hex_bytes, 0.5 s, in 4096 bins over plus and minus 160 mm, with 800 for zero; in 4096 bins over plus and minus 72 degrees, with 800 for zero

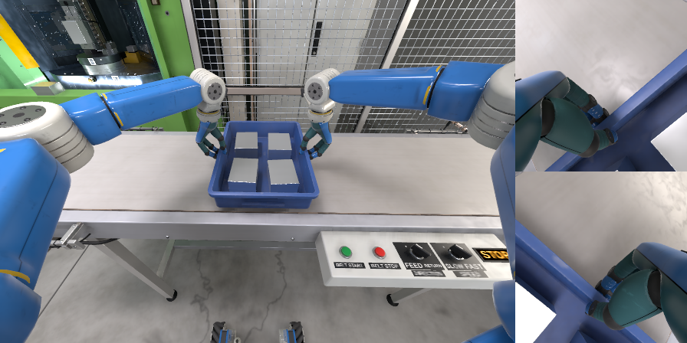R 159 384 497, -50 87 0, 87 50 -1, 2, tips 16 39 123, 18 55 125, 4 56 126. L -122 385 500, 49 87 -1, 87 -49 -1, 1, tips 16 -39 124, 21 -55 126, 5 -56 126. Base. Head 0 43. Camera 449, 0 69 72, 100 0 0

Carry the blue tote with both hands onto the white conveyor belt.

7F9835850800800800CB27DC6498907E399186C7FB8FC8418077C0859800800800C6D7E19D989281F62587780C6D7843800800800800800
